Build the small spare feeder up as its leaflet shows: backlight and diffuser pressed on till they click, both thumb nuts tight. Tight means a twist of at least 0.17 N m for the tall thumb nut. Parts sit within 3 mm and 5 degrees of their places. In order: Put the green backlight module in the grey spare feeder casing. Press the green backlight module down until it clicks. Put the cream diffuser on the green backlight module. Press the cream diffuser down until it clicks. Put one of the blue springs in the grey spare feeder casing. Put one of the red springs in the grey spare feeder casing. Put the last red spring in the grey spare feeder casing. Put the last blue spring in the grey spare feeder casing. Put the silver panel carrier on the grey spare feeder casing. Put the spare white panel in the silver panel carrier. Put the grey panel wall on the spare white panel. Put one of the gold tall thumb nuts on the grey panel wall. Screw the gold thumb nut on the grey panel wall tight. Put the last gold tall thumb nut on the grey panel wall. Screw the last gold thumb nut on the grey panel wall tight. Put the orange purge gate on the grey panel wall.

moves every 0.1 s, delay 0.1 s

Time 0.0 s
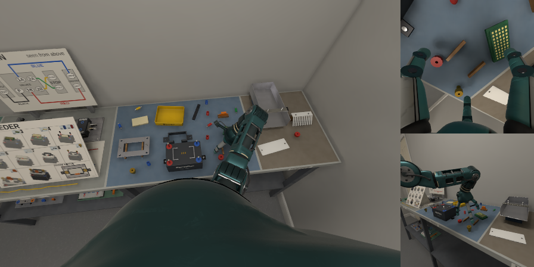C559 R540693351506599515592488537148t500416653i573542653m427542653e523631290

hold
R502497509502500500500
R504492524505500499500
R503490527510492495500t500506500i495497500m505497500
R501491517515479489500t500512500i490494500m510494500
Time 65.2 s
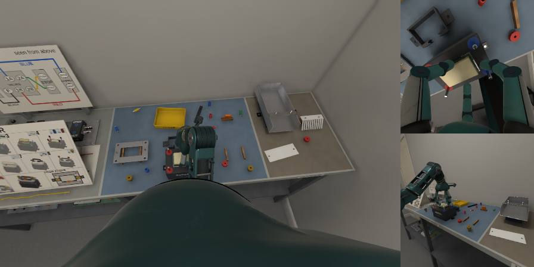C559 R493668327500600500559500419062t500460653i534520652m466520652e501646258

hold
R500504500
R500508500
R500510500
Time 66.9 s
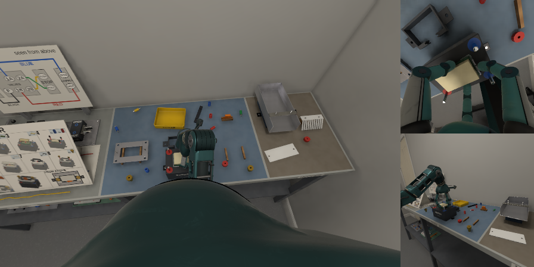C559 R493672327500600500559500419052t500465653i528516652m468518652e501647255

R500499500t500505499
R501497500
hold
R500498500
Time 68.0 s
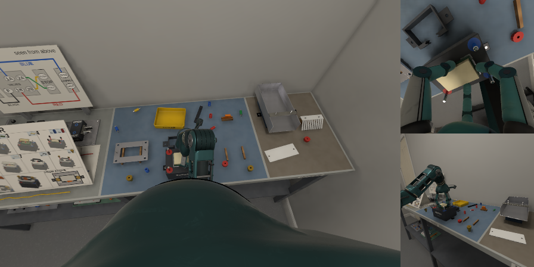C559 R493672327500600500559500419051t500464653i524514651m468519653e501647256

Rt500497500i503502500m498501500
Rt500495500i507504501m495503500
Rt500495500i510506501
Rm498501500
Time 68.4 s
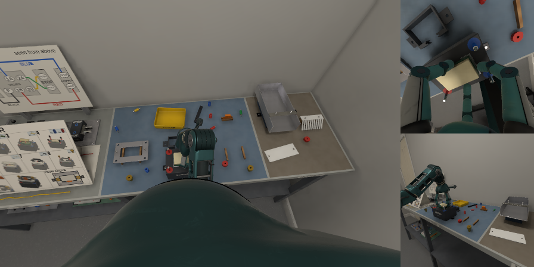C559 R493671327500600500559500419058t500460653i528516651m465520653e501647256

Rt500498499m500500499
hold
hold
Ri501501500
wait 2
R500484500
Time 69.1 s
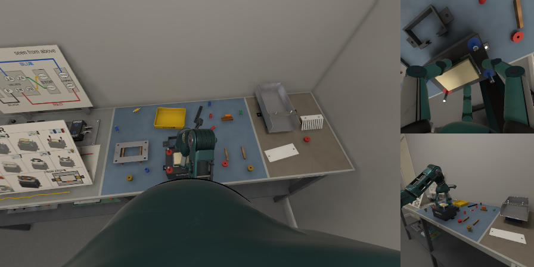C559 R493671327500600500559500419068t500457652i536521652m463521652e501647256

R499472504501499500500t500502500i498499500m502499500
R492477524505498500500t500508500i493496500m507496500
R485493545509497501500t500511500i490494500m510494500
R480501558512496501500t500512500i490494500m510494500
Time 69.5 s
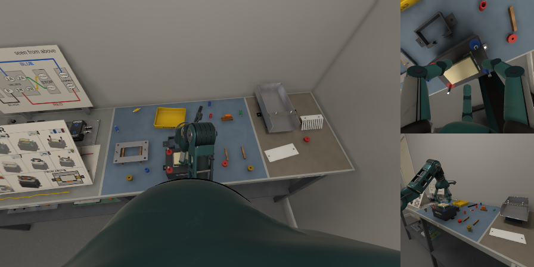C559 R492664331500600503560503420063t500460652i534520652m465520652e501646262

R477504559514496502500t500511500i490494500m510494500
R473505556516495503500t500502499i497498499m503498499
R469507550518494503500t500504499i494497498m506497498
R460510536522492504500t500503500i498499500m502499500
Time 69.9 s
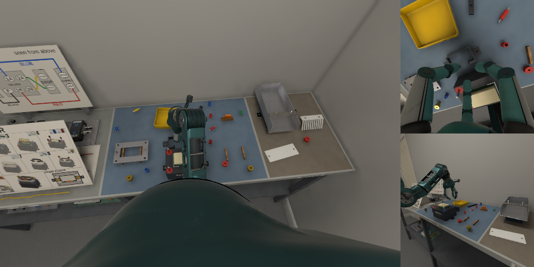C559 R483665355497598521565518426037t500473652i523513652m477513652e499643271

R451514519524490506500t500502500i497499500m503498500
R446517499519488506500t500502499i497498499m504498499
R444518486512487504500t500499501i501501501m499501501
R443518478502486501500t500502500i498499500m502499500
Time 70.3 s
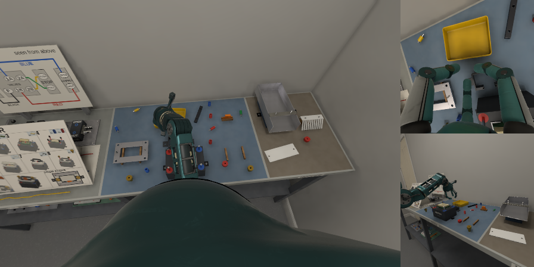C559 R464670365486588546571541443031t500475651i520512651m480511651e496645266

R445518474494486498500t500499501i501501501m498501501
R455516466486486494500t500501500i499499500m502499500
R468514457480488490500i501501501m499501501
R486510448478490488500
